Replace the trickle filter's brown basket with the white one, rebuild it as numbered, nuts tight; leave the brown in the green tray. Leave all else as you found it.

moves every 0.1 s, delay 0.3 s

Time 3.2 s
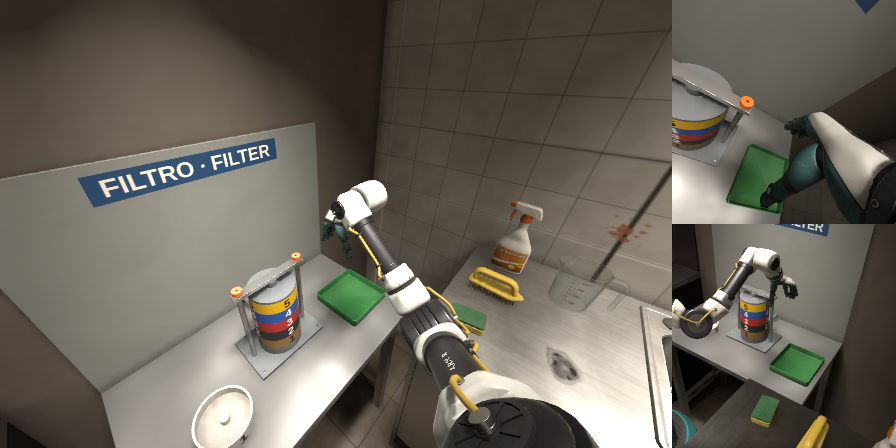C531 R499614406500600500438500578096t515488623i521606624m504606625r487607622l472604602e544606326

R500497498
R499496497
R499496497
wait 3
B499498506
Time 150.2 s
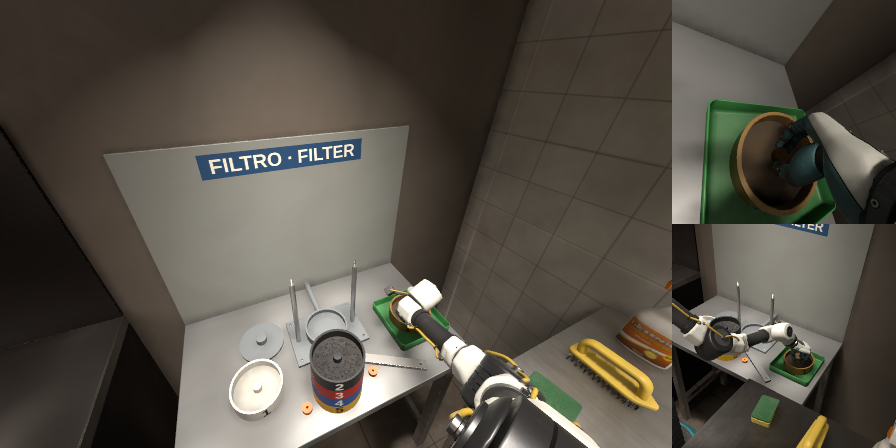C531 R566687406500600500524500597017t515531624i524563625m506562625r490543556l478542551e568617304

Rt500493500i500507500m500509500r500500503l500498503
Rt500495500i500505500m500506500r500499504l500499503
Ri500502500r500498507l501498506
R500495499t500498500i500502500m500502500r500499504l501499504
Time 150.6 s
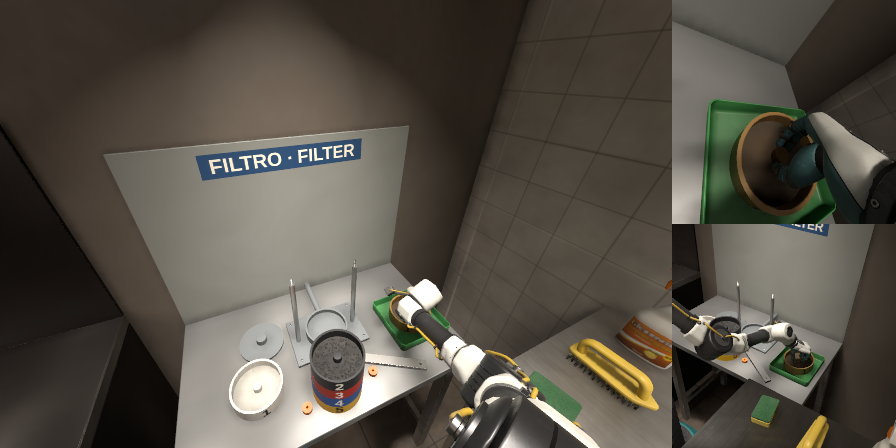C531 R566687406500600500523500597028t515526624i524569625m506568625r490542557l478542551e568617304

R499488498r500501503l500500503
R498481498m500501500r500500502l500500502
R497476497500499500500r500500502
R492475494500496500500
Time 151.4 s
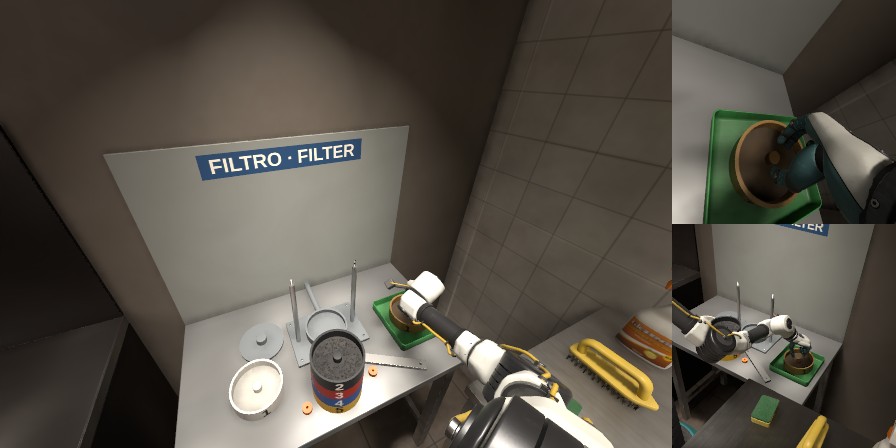C531 R562676403500600500517500599036t514522624i524573625m506572625r490541565l478540558e578611301

R457477475499481500500
R456477476499481500500
R456478477500480500500
R456479478500480500500
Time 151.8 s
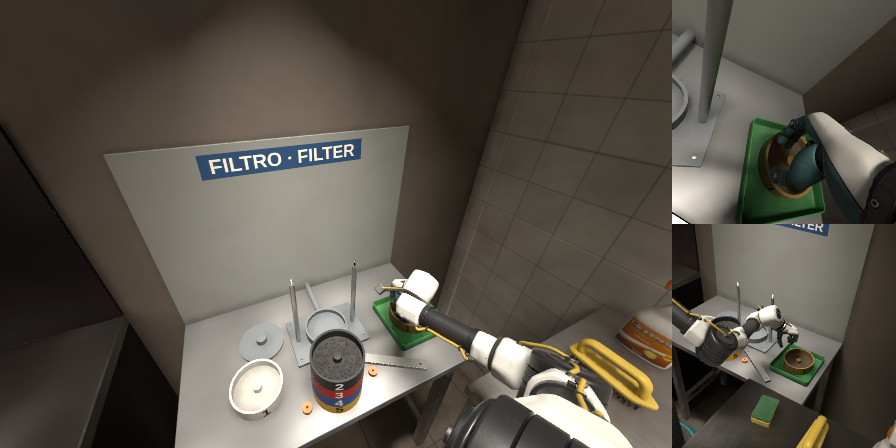C531 R545667394500600500492500600036t514522624i524573625m506572625r490540566l478539560e586604299

R456480478499481500500
R455480479499481501500
R454481480500480501500
R454483482500481500500
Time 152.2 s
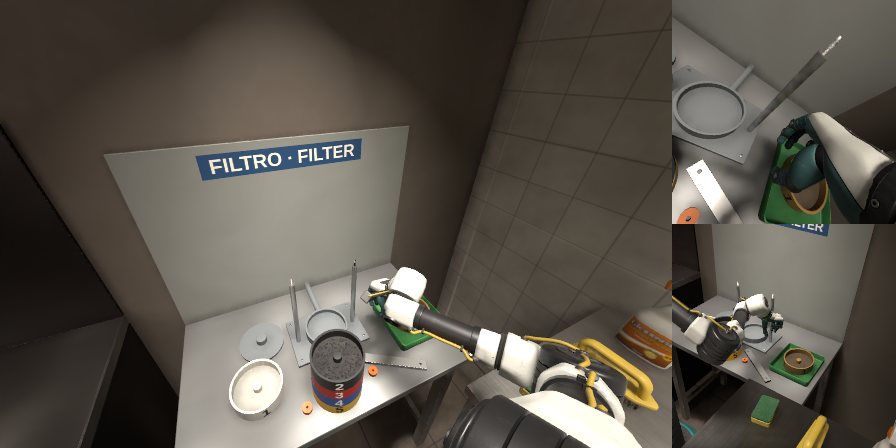C531 R527659385501600500464500593036t514522624i524573625m506572625r490540566l478539560e587602299

R454484483500481500500
R452485482499481500500
R452487482500481500500
R452490481500481500500
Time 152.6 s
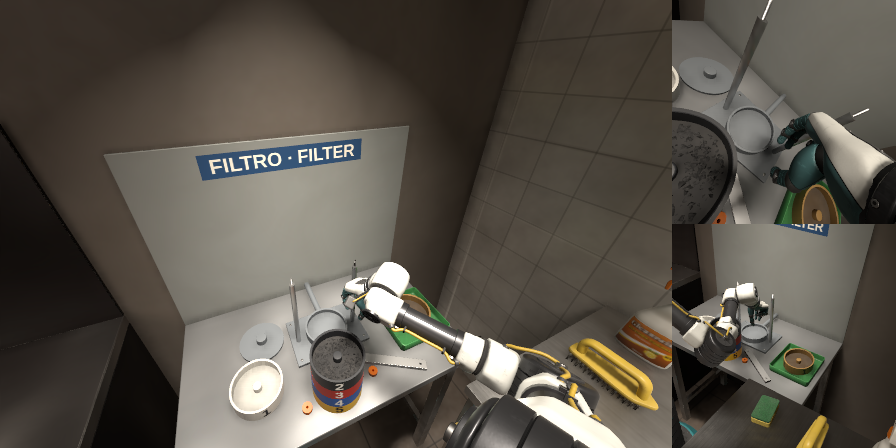C531 R508652377500600500439500579036t514522624i524573625m506572625r490540566l478539560e578613299

R453493478500481500500
R455497475500481500500
R457504473500481500500
R460511474500481500500
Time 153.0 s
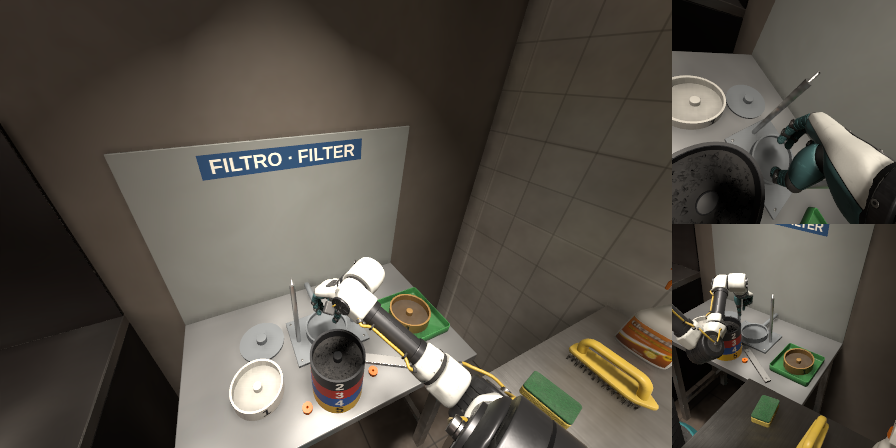C531 R488648368500600500419500559036t514522624i524573625m506572625r490540566l478539560e556627298

R461517475500480500500
R463522476500480500500
R464526477500481500500
R465529477500481500500
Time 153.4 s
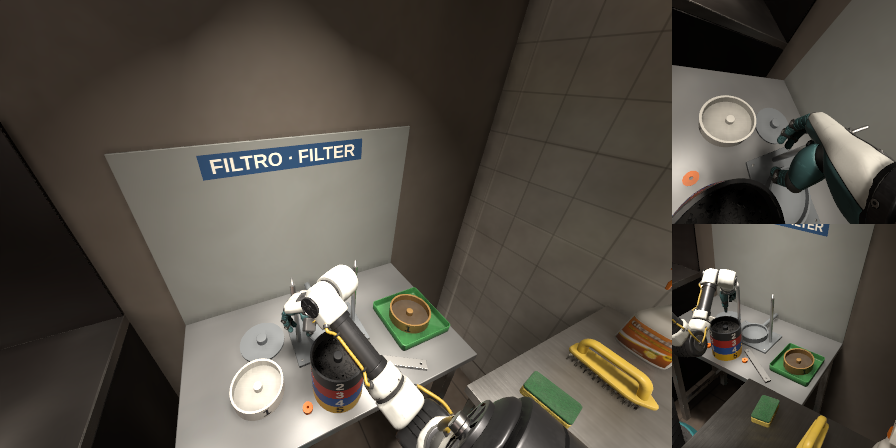C531 R471652358500600500406500534036t514522624i524573625m506572625r490540566l478539560e535635291

R465531478500481500500
R467531480500482500500
R469531482500483500500
R476527485500486501500
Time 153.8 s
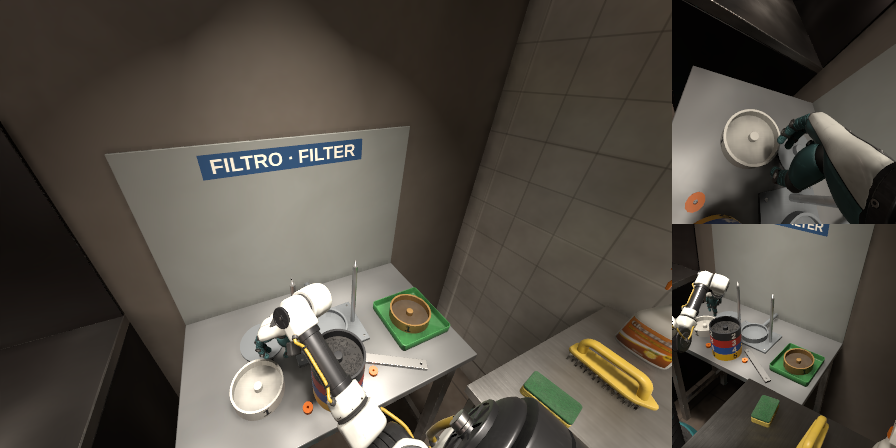C531 R456665348500600500400500506036t514522624i524573625m506572625r490540566l478539560e518637284

R485520490500492501500
R493513495501496500500
R498505498501499500500
hold
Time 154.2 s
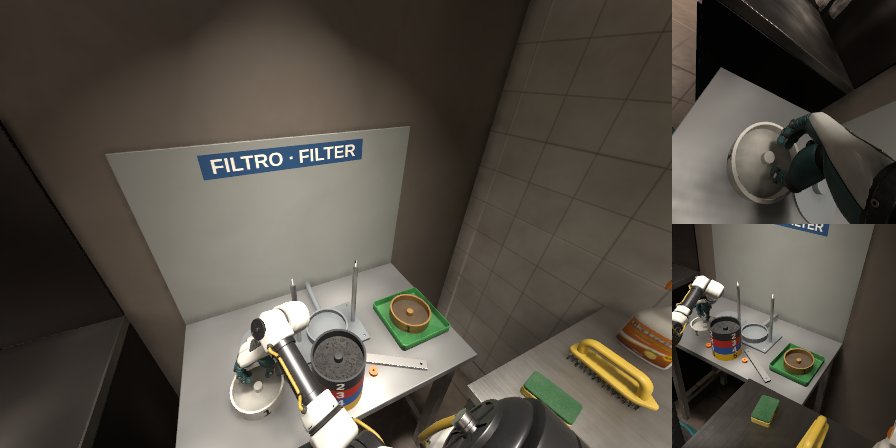C531 R446677342500600499401500486036t514522624i524573625m506572625r490540566l478539560e509635282

hold
hold
hold
R500501501
R500505502
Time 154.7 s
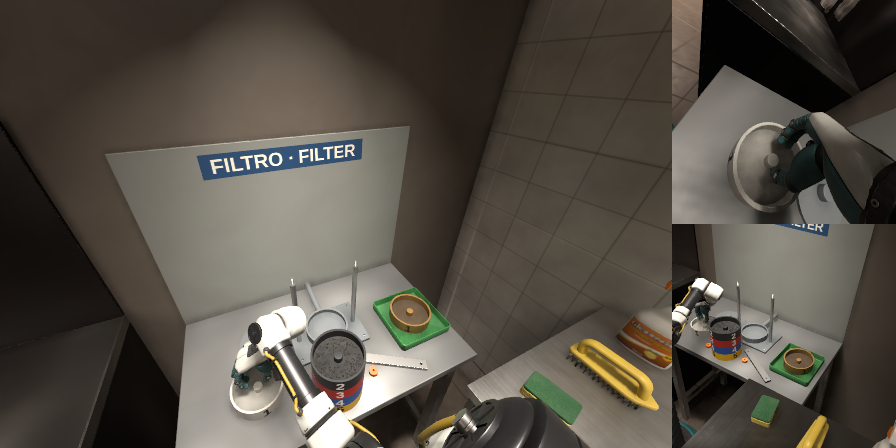C531 R445679342500600500401500485036t514522624i524573625m506572625r490540566l478539560e509635281

R500510502
R500515500
R500516499
R500514499t501505500i500495500m500494500
R500508499t501511500i500489500m500488500
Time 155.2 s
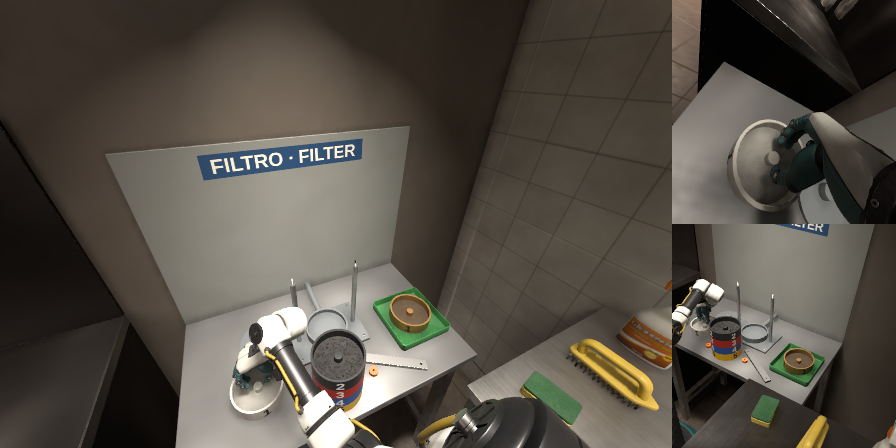C531 R445683343500600500401500485036t514522624i524573625m506572625r490540566l478539560e509635282

R499503499t500511500i500489500m500488500
R499501499t500501500i499499500m500499500
Rt500504498i499501499m500500498r500501499l501501498
Rt501511496i499498498m500497497r500500497
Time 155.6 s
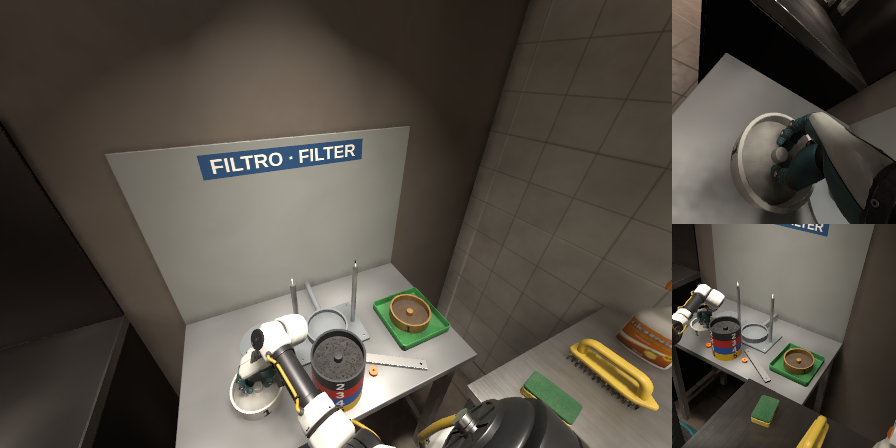C531 R445688343500600500401500485021t515529624i524565625m506565626r490540566l478539560e509635282

Rt501514496i499494498m500494497l501500497
R500497499t501507498i499496499m500496498r500500497l501500497
R500491499i499495500m500495499r500500497
R500482499i500495499r500500497l500500498
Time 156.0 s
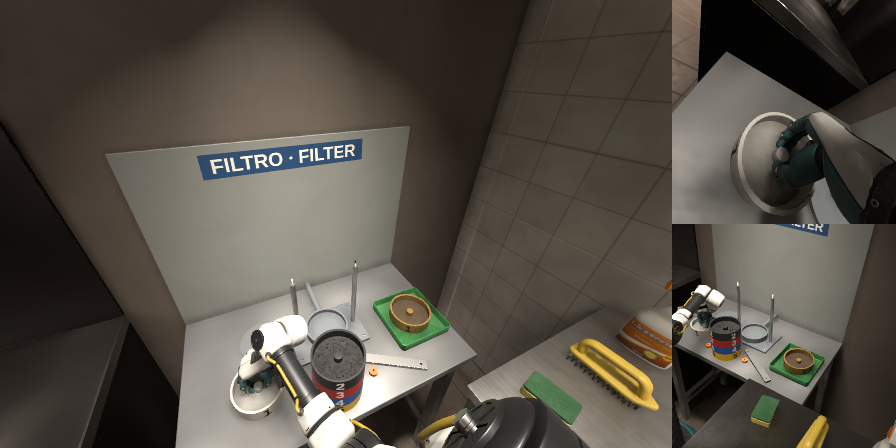C531 R445689343500600500401500485017t515532623i523564624m506564624r490540564l479540558e509635282

R502469501500503500500t500508498r500500497l500500498
R505458503500505500500t500509498i499495498m499494498l500500498
R509450506500509500500t500511497i499494499r500501497l500501498
R512448508500512500500t501513496i499494498m500493497l500501498
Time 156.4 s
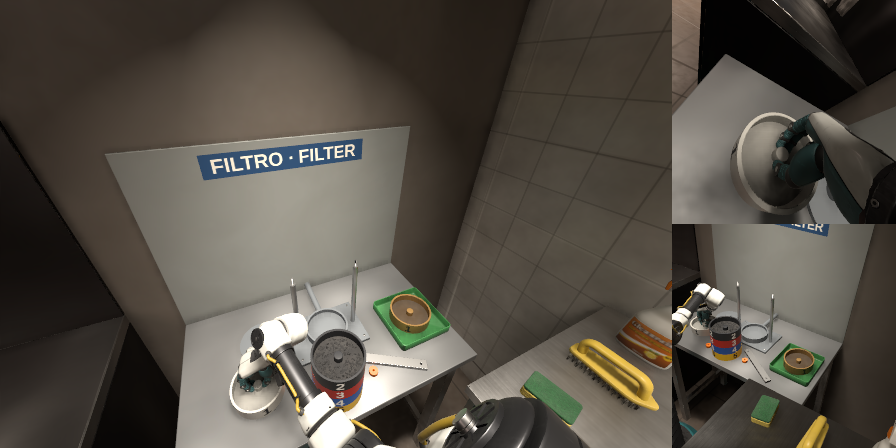C531 R445684343500600500401500485017t516531623i524563625m507563625r490540561l479539555e509635282

R516449509500514500500t501514496i499493498
R520449511499516500500t501515496r500501499l500501499
R525452511499517499500i499493498m499493498l500501499
R530455512500517499500
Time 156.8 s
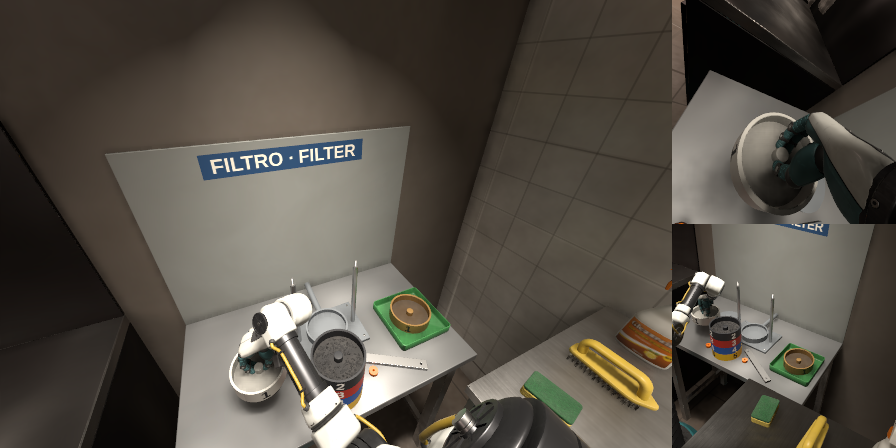C531 R450664347500600500400500500016t515531623i524563625m506562625r490541558l478540552e512635284

R535462512500518500500r500501499
R541467512500518500500
R545475515500517500500
R546481519500516500500
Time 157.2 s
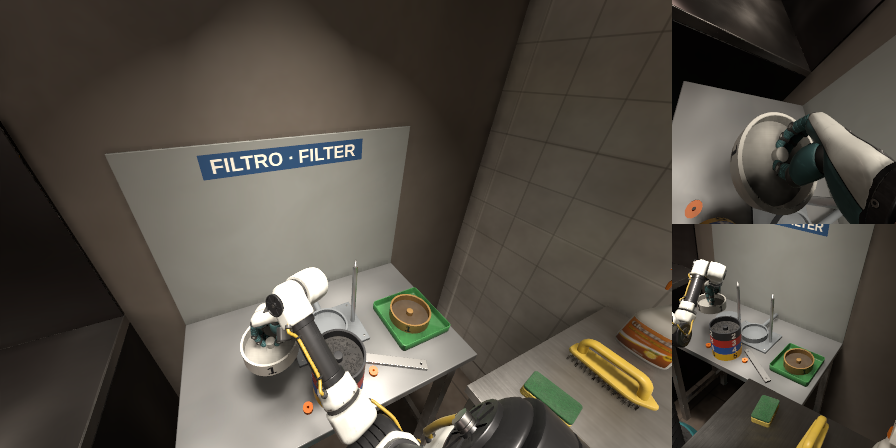C531 R461644352500600500403500525016t515532624i524563625m506563625r490541557l478541551e523635291

R543487525500516500500
R538492532500515500500
R531499538500516500500
R522506541500517500500
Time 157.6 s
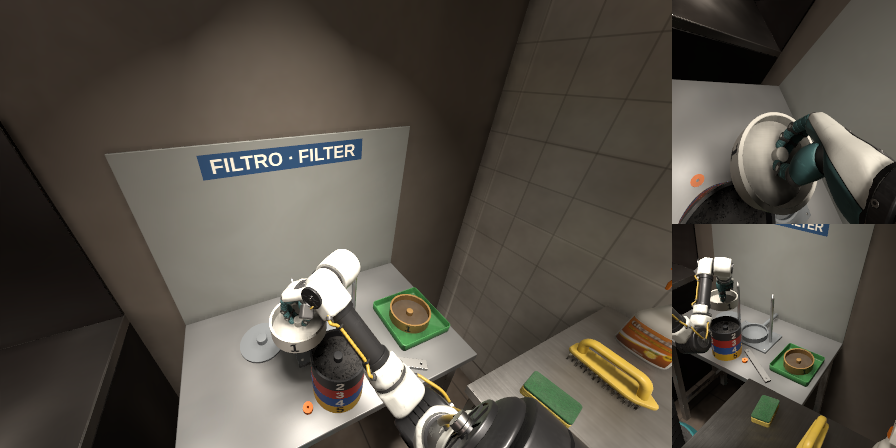C531 R480635360500600500412500548016t515532624i524563625m505562625r490542556l478541551e551627301

R512514539500518500500
R504521536500519500500
R499531530501518499500
R496540524501516499500
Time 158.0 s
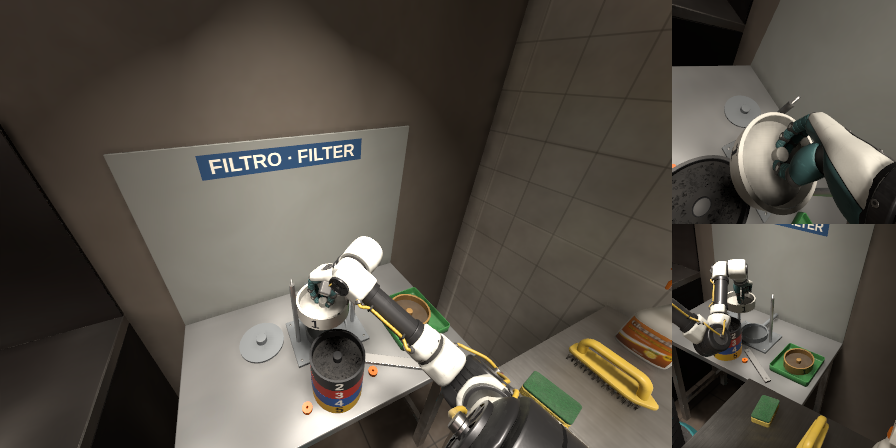C531 R492636376499600500426500568016t515532624i524563625m505562625r490542556l478541551e558621306

R495547517501512499500
R496550511501509500500
R497549505501505500500
R497545501501503499500
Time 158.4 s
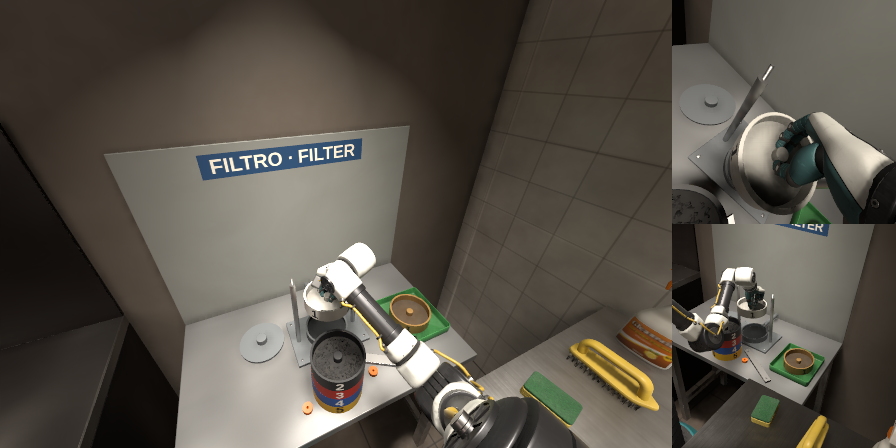C531 R493651388500600499446500584016t515532624i524563625m505562625r490542556l478541551e545627303

R497534499
R498521498
R499508499500500500500
hold
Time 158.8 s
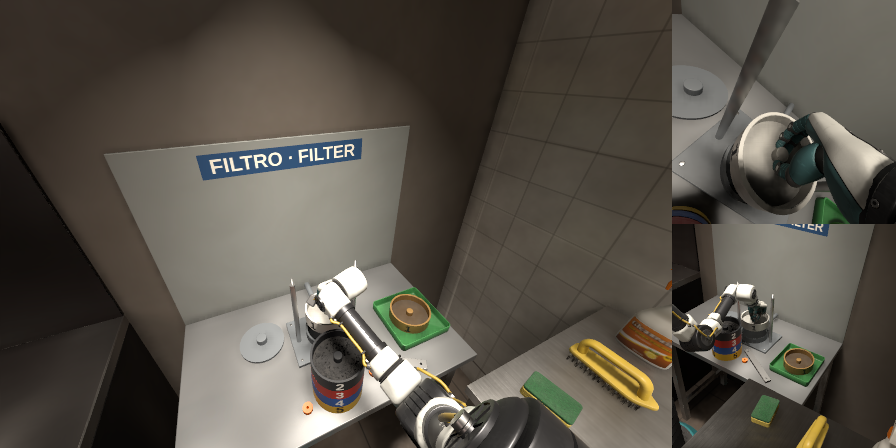C531 R492671391500600500452500588016t515532624i524563625m505562625r490542556l478541551e538631298

hold
R500498498
hold
hold
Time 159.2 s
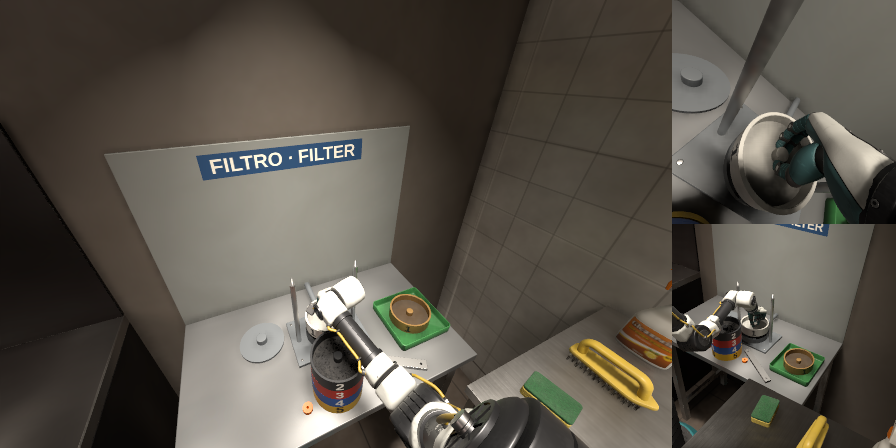C531 R491676391500600500452500588016t515532624i524563625m505562625r490542556l478541551e537631298

Rt501514496i498492498m501492497r499501499
hold
hold
R499501498
R499505498
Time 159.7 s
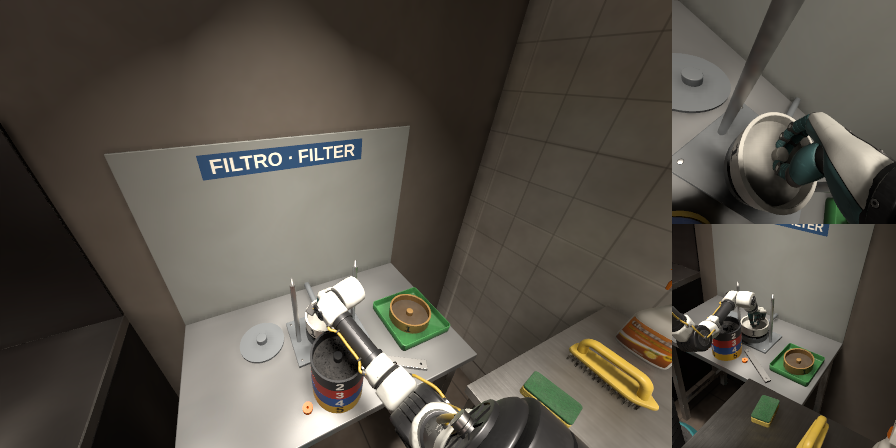C531 R492676391500600500452500588016t515532624i523563625m506562625r490543556l478542551e538631298

R499507498
R500505499
R500503499
R499501499
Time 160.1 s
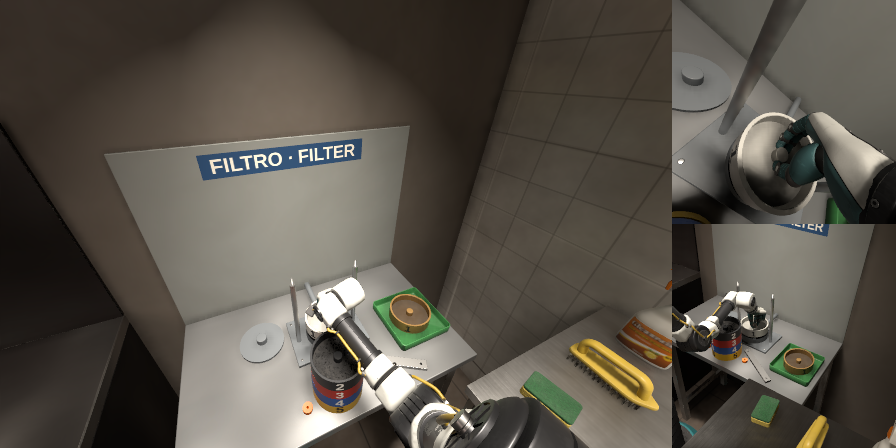C531 R491678391500600500452500588016t515531624i523563625m507562625r490543556l478542551e537632298

hold
R500498499
hold
hold
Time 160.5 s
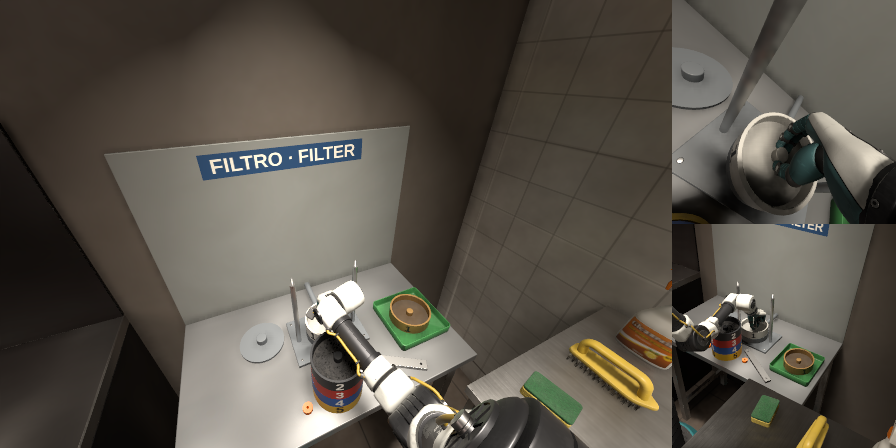C531 R491680391500600500452500588016t515531624i523563625m507562625r490543556l478542551e536632297

Rt501507498i500496499m500496499
Rt501500500i500499500m500499500
Rt500498500i500502500m500502500
Rt500496500i499504500m500504500
Rt500493500i500508500m500508500r500499502l500499501
Rm500507500r501497503l501497503
Ri500503500r500498506l501498505
R500497499t500497500i500502500m500503500r500499504l501499503
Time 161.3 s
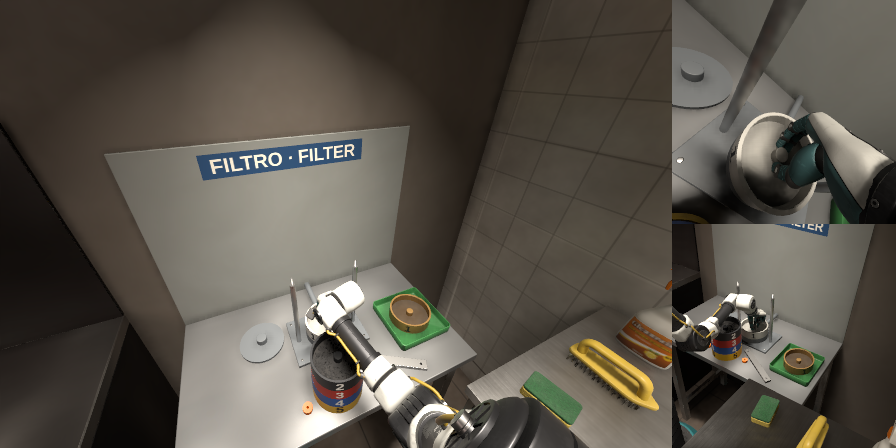C531 R491680391500600500452500588026t515526624i523568625m507567626r490542556l478541551e537632298

R500490499t500498500m500501500l500500502
R500481498501500500500r500500502l500501503
R500473495
R501467490500502500500r500500502
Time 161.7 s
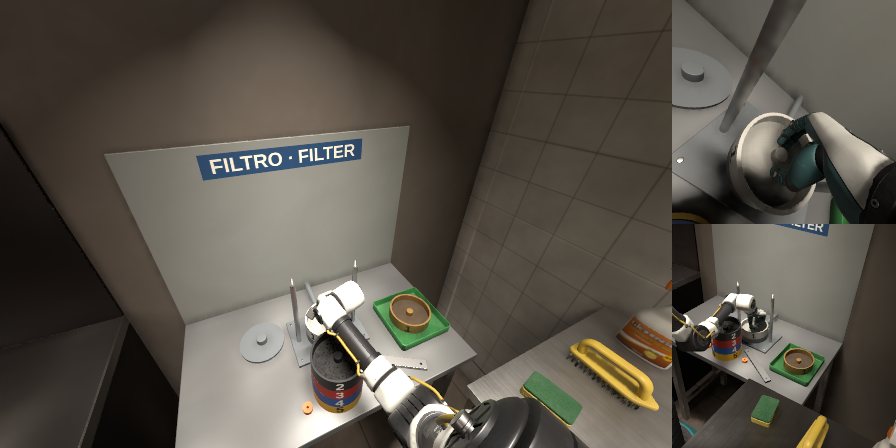C531 R491678391500600500452500588035t515522624i523572625m507572626r490540561l479539556e537631298

R504462481500506500500r500500502l500500501
R506459472500508500500r500500502
R507457467500509500500r500500502
R507457464499510500500l501499501
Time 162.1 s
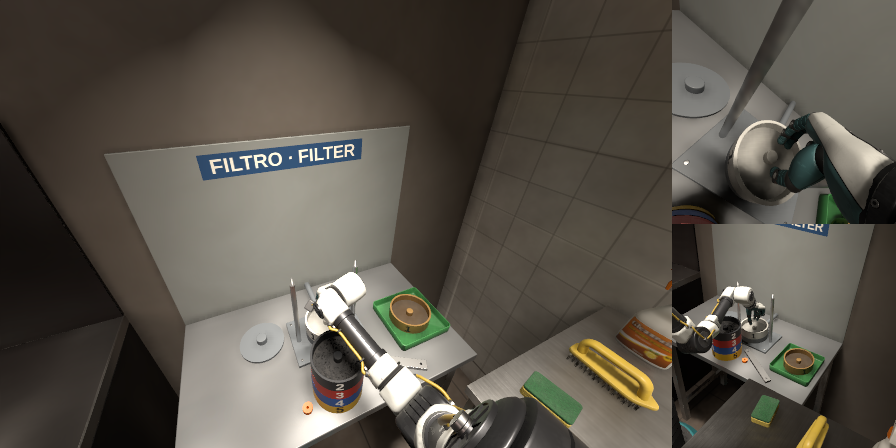C531 R492665387500600501456499590036t515521624i523572626m507572626r490540564l478540558e542632296

R508461461499511500500
R508468458499511500500
R508481454499510500500
R508494452499508499500
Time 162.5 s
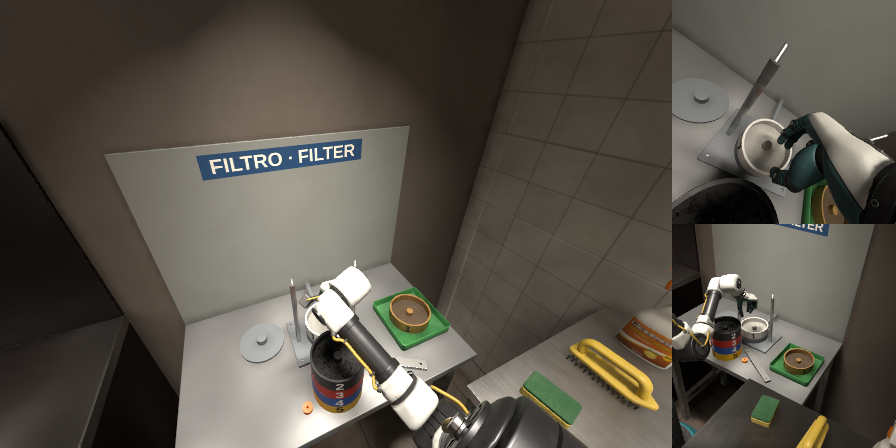C531 R496648373500600501469499595036t515521624i523572626m507572626r490540566l479539559e547633291

R507505454499507499500
R505511462499505500500
R503514475500503500500
R501511489
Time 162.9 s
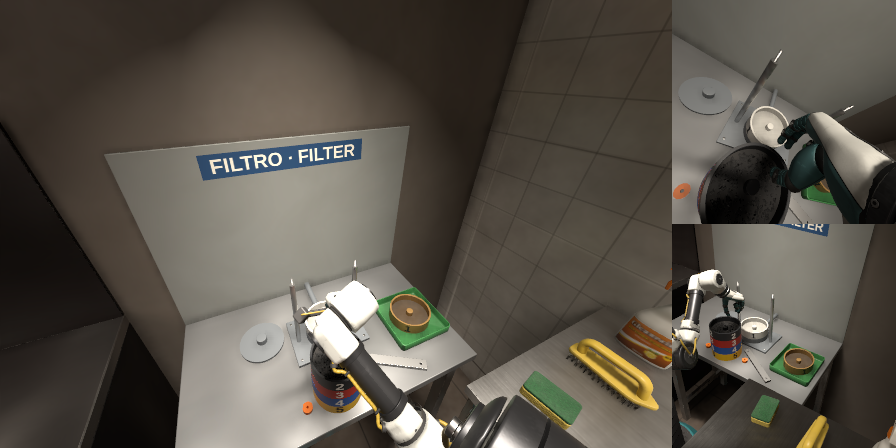C531 R499644354500600501482499598036t515521624i523572626m507572626r490540566l479539560e546638276

R500506496
hold
hold
hold
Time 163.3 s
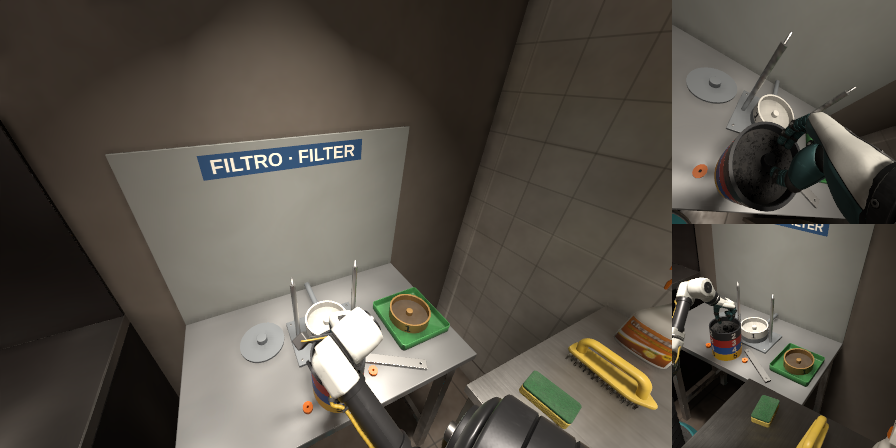C531 R501649347500600501484499599036t515521624i523572626m507572626r490540566l479539560e545640266

hold
hold
R499499500
R498500501
hold
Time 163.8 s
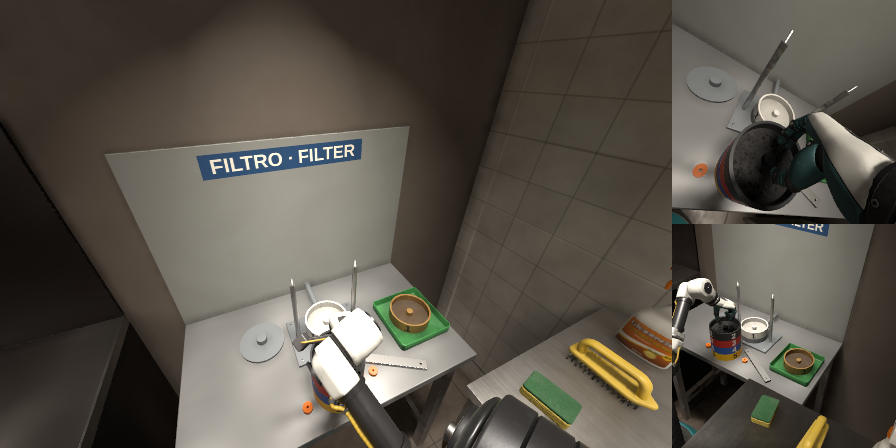C531 R501649347500600501484499599036t515521624i523572626m507572626r490540566l479539560e545640265

hold
hold
R499508499
R499517499
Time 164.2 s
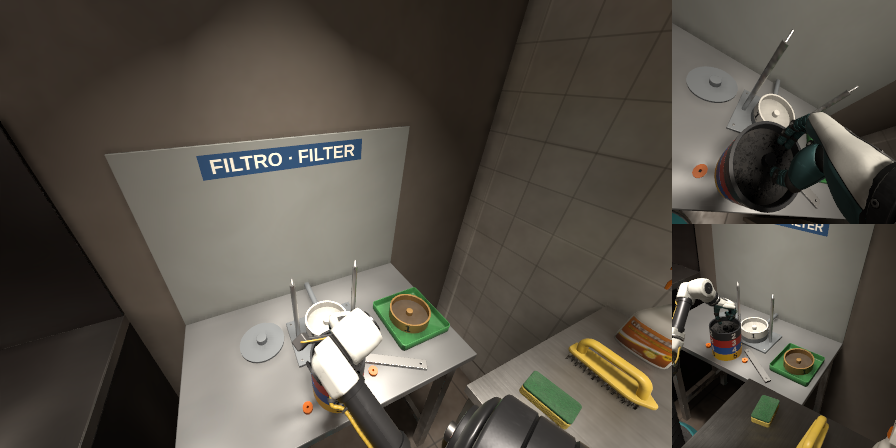C531 R500649347500600501484499599036t515521624i523572626m507572626r490540566l479539560e544640265

R499520499
R498517500500501500500t500506500i500494500m500493500
R498512500t500512500i500488500m500487500
R498506500t500512500i500488500
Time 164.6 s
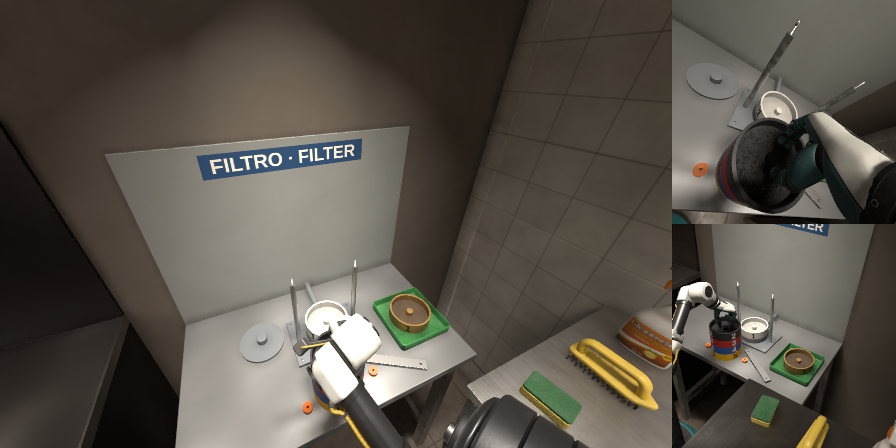C531 R500655347500600501484499599036t515521624i523572626m507572626r490540566l479539560e545640262

R499501499t500504500i500494500
Rt500503499i500499499m499498499
Rt501509497i499496498m499495497r500500498l500501498
Rt502516494i499494497m499493496r500500497l501500497
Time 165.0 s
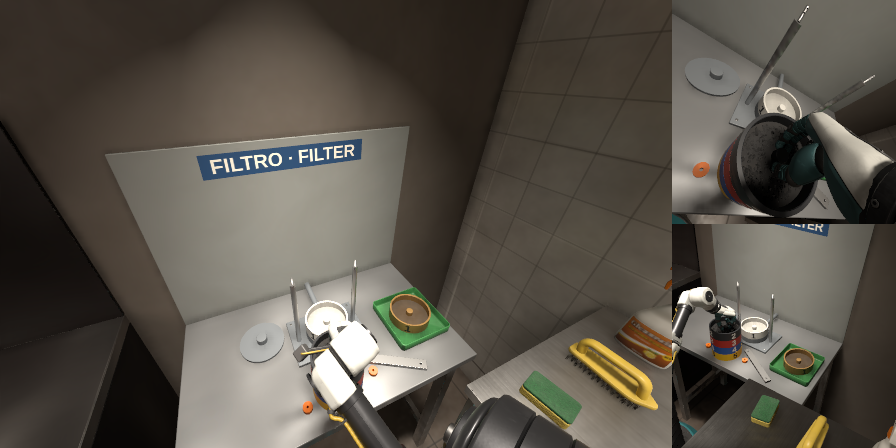C531 R500659347500600501485499599018t515529625i524562626m507562626r490540566l479539560e545640261

Rt502516495i499493498r500500497l501500497
R499497500t501516495i499491498m500492497r500500497l501500498
R499494500r500500497l500500498
R498489501500499500500r500500497l500500498
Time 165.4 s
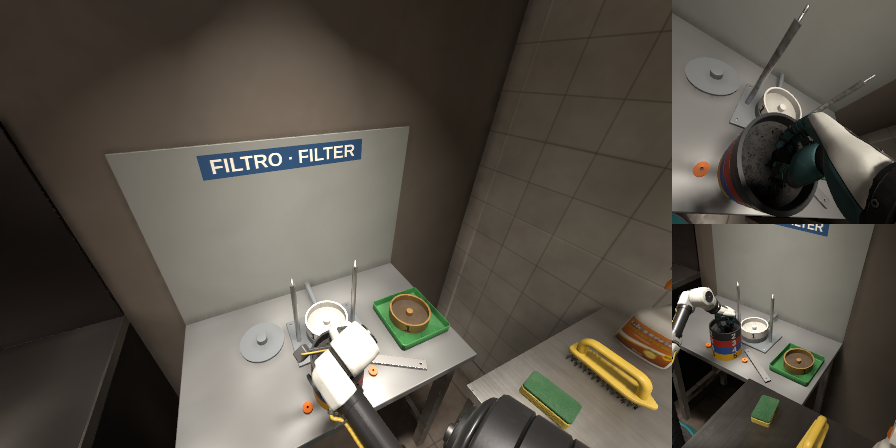C531 R500659347500600500485500599016t515531624i524562625m506561625r490540563l479539557e545640261

R498485504i498492497r500500497l500500498
R496485515500497500500
R493485527500495500500r500501498l500501498
R490487540500492500500
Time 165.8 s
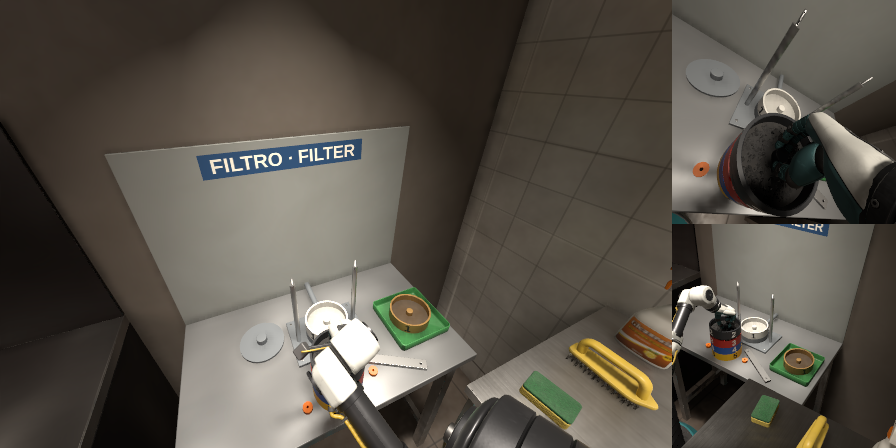C531 R500656348500600500484500599016t515530624i524562626m506561625r490540560l479539554e545640263

R489489549500490500500
R488491554500489500500r500501498l500501499
R488495554501489500500
R489503548501490500500
